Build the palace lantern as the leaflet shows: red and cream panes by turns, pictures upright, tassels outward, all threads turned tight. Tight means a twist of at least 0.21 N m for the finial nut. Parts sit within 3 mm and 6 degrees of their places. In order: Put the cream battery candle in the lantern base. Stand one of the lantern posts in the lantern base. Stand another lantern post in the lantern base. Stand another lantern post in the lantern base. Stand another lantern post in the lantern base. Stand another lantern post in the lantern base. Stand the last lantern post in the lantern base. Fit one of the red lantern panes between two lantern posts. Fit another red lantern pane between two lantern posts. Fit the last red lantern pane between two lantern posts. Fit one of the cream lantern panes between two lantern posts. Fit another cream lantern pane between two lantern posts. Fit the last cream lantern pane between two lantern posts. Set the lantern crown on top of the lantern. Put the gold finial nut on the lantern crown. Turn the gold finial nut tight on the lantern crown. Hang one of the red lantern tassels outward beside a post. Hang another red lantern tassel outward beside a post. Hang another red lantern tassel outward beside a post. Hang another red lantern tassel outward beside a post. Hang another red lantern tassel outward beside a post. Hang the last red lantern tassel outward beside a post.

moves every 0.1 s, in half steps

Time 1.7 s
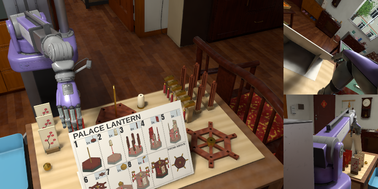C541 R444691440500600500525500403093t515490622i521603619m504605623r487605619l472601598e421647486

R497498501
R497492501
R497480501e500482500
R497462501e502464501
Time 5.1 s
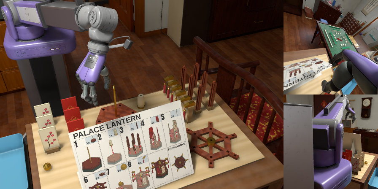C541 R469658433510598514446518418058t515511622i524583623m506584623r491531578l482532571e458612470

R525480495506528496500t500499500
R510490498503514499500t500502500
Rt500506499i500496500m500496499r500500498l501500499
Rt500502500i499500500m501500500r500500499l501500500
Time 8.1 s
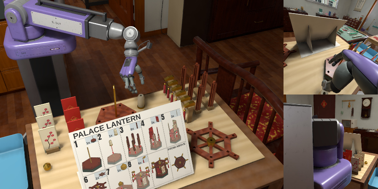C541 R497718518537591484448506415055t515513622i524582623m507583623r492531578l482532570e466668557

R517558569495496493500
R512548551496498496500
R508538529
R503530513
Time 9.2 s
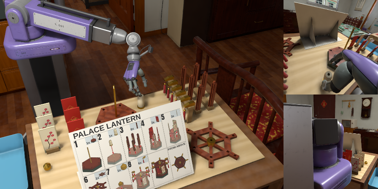C541 R500730527540590482449505414055t515513622i524582623m507583623r492531578l482532570e467680567

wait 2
R498498499
hold
R498500499
R498516499
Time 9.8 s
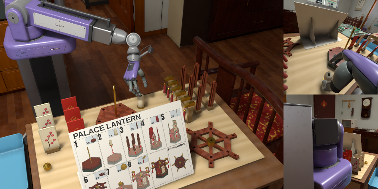C541 R500730527540590482449505414055t515513622i524582623m507583623r492531578l482532570e467680567

R496532500
R496542500
R496544500
R497542501
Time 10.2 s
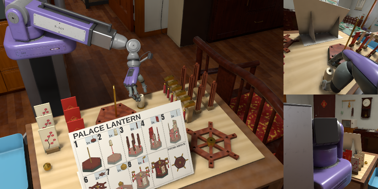C541 R500739527540590482449505414055t515513622i524582623m507583623r492531578l482532570e467687567

R497534501
R498518499
R498506499
hold
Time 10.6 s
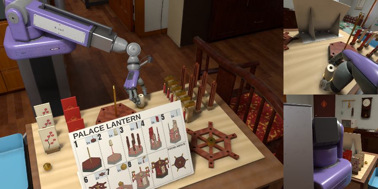C541 R500743527540590482449505414055t515513622i524582623m507583623r492531578l482532570e467691567

hold
Rt501509500i497494500m497494500
Rt501515499i498497500m497497501
Rt501515499i499497500m497497501
Rt501514499i501497500m499497501
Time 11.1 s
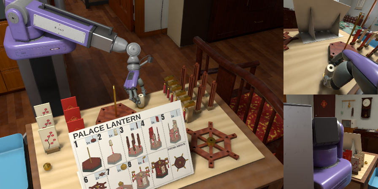C541 R500743527540590482449505414038t516526622i522579623m503579624r492531578l482532570e467691567

Rt502513499
Rt502512498i500497500m500497501
Rt502514497i500497500m500497501
Rt501515496
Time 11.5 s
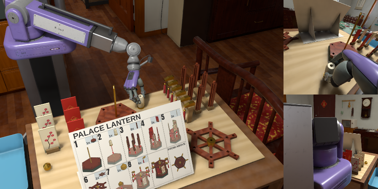C541 R500743527540590482449505414028t518534622i523578623m503577625r492531578l482532570e467691567

Rt501515496
Rt500515496m500497501
Rt499513496
Rt498511496
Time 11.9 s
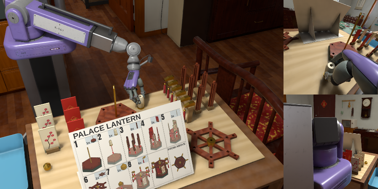C541 R500743527540590482449505414028t518536622i523579623m503578626r492531578l482532570e467691567

R498496499t496507497
R498480499
R498460499
R498432504t499500500
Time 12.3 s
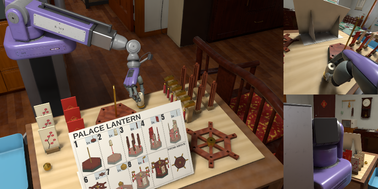C541 R499738527540590482449505414029t514535622i523578623m503579627r492531578l482532570e467688567

R495410506t499501499
R487390503500504500500t500500499
R479380494500510500500t500501499i500498500
R468380479501516498500t501503499m500497500
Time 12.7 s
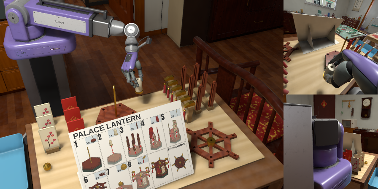C541 R497715527539590481446505416030t513531622i523576623m503577627r492531578l482532570e465670567

R458384463501520498500t501506498
R448392447501522498500
R441404435502524501500
R438416428502526501500
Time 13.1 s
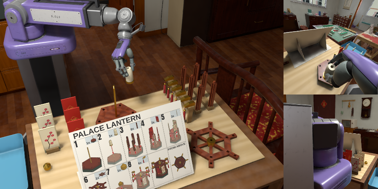C541 R486694516536590476433507426029t514532622i523576623m503577627r492531578l482532570e460652560

R439428425500526500500
R445446432500522500500
R454462441500518500500
R463476452500514500500
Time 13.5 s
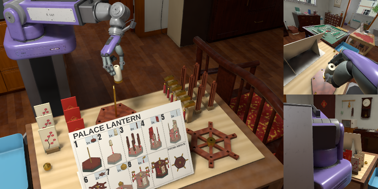C541 R476684503532590472423508436029t514532622i523576623m503577627r492531578l482532570e456642548

R472488463500512500500
R480504477
R490514488498504499500
R495512497
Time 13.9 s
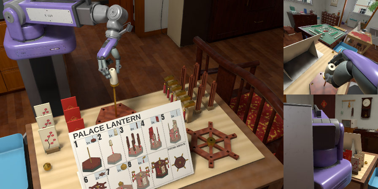C541 R473685498531590471421508440029t514532622i523576623m503577627r492531578l482532570e454642544

R497504501
hold
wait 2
R498500499500500504500
R500502500500500509500
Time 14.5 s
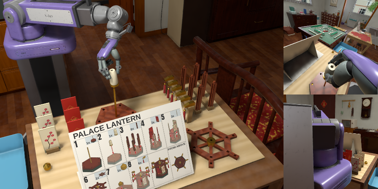C541 R473686498530591471420507440029t514532622i523576623m503577627r492531578l482532570e455643544

R500502500500500509500
R500504500500500509500
R498506499499500506500
R498510499
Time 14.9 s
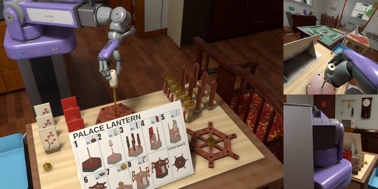C541 R473687498525592470420502440029t514532622i523576623m503577627r492531578l482532570e458645543

R497510501
R497510501
R497510501
R498510499
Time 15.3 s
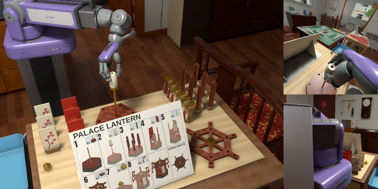C541 R473690498525592470420502440029t514532622i523576623m503577627r492531578l482532570e458647544

R498510499
R498510499
R497510501
R497508501
